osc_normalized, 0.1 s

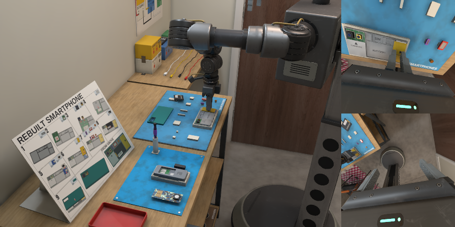R 375 -204 1235, 0 0 -100, 0 -100 0, 110. L 402 180 861, 0 0 -100, 25 -97 0, 12. Camera -198 1481 1644, 45 -74 -50, -85 -53 0

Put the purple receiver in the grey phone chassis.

[0.000, 0.000, 0.000, 0.000, 0.000, 0.000, -1.00, 0.000, 0.000, 0.013, 0.000, 0.000, -0.007, 0.77]
